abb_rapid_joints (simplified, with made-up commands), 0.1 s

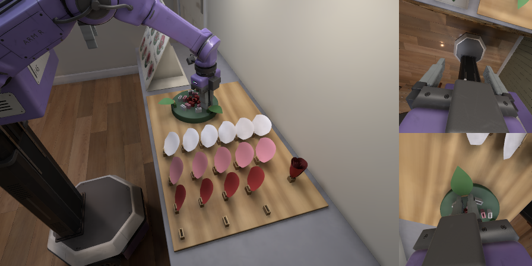R joints 120 -5 18 70 -3 -60 104, 599 -113 65, 2 -3 -100, -88 -47 -1, 13. L joints 160 40 58 139 -16 -84 99, 270 107 257, 0 0 -100, 0 -100 0, 94. Torso joints 761. Base. Camera 387 -716 557, 21 68 -71, 95 -30 -1
T_ROB_R: MoveAbsJ [120.0,-5.0,18.0,69.8,-3.2,-60.4,104.0], v10, fine, tool0;
T_ROB_R: g_MoveTo 13.4;
T_ROB_L: MoveAbsJ [159.9,40.3,57.9,139.4,-16.3,-84.0,99.0], v10, fine, tool0;
T_ROB_L: g_MoveTo 94.0;
Set_torso [761.3];
Set_base [0.0,0.0,0.0];

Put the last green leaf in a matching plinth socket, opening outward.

T_ROB_R: MoveAbsJ [119.9,-4.8,18.1,69.6,-3.0,-60.9,103.9], v10, fine, tool0;
T_ROB_R: g_MoveTo 26.4;
T_ROB_L: MoveAbsJ [159.9,40.2,57.9,139.3,-16.2,-84.1,99.0], v10, fine, tool0;
